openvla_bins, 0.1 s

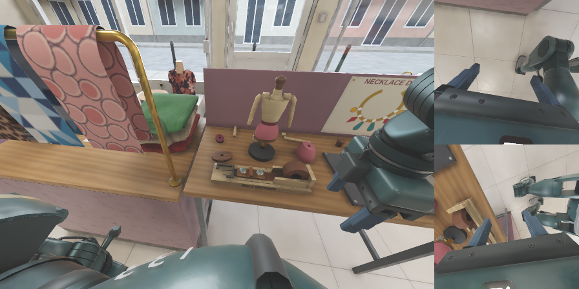R 235 113 273, 0 76 65, -26 63 -73, 69. L -310 417 458, 0 76 64, 97 17 -20, 110. Base. Camera 1222, 0 -76 -65

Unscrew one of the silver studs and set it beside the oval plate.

128 128 128 128 128 128 161 128 128 128 128 128 128 255 144 123 135
